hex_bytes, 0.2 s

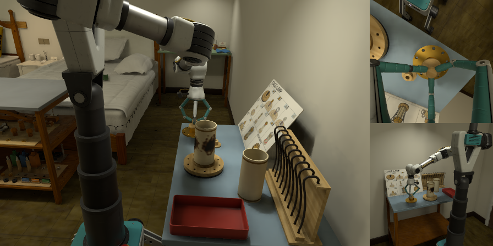R 57 535 1129, -1 100 -1, 6 1 100, 20, tips 0 -15 165, 14 8 166, -15 8 166. Base. Camera 601, 1 42 91, 100 -2 0

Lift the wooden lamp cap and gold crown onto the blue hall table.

8048268A1800800800F938007EF80F800800800800800800800800800
